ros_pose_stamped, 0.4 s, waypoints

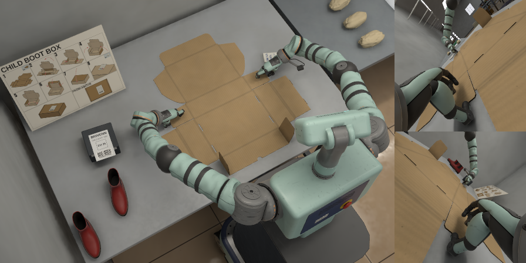R 589 -222 6, 3 29 -96, 10 95 30, 28, tips 13 12 90, 13 68 91, 5 37 63. L 588 212 6, 4 -29 -96, -10 95 -29, 28, tips 13 -11 90, 13 -68 91, 5 -37 62. Base. Camera -154 592 1696, 35 -23 -91, -49 -87 3
right_pose: {position: {x: 0.5891, y: -0.2216, z: 0.0060}, orientation: {x: 0.052, y: 0.987, z: 0.149, w: 0.006}}
right_gripper: {position: 0.0279}
right_thumb: {thumb_x: 0.0130, thumb_y: 0.0116, thumb_z: 0.0903}
right_index: {index_x: 0.0132, index_y: 0.0675, index_z: 0.0914}
right_middle: {middle_x: 0.0053, middle_y: 0.0366, middle_z: 0.0625}
left_pose: {position: {x: 0.5875, y: 0.2124, z: 0.0059}, orientation: {x: -0.054, y: 0.988, z: -0.147, w: 0.011}}
left_gripper: {position: 0.0283}
left_thumb: {thumb_x: 0.0129, thumb_y: -0.0115, thumb_z: 0.0903}
left_index: {index_x: 0.0129, index_y: -0.0678, index_z: 0.0913}
left_middle: {middle_x: 0.0047, middle_y: -0.0370, middle_z: 0.0624}
base: {forward: 0.0000, left: 0.0000, turn_left: 0.000}

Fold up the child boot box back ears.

right_pose: {position: {x: 0.5886, y: -0.2151, z: 0.0068}, orientation: {x: 0.050, y: 0.986, z: 0.156, w: 0.007}}
right_gripper: {position: 0.0284}
right_thumb: {thumb_x: 0.0132, thumb_y: 0.0107, thumb_z: 0.0898}
right_index: {index_x: 0.0130, index_y: 0.0674, index_z: 0.0922}
right_middle: {middle_x: 0.0053, middle_y: 0.0365, middle_z: 0.0625}
left_pose: {position: {x: 0.5873, y: 0.2062, z: 0.0079}, orientation: {x: -0.055, y: 0.986, z: -0.156, w: 0.008}}
left_gripper: {position: 0.0286}
left_thumb: {thumb_x: 0.0132, thumb_y: -0.0104, thumb_z: 0.0904}
left_index: {index_x: 0.0125, index_y: -0.0679, index_z: 0.0913}
left_middle: {middle_x: 0.0047, middle_y: -0.0371, middle_z: 0.0624}
base: {forward: 0.0001, left: 0.0000, turn_left: 0.000}
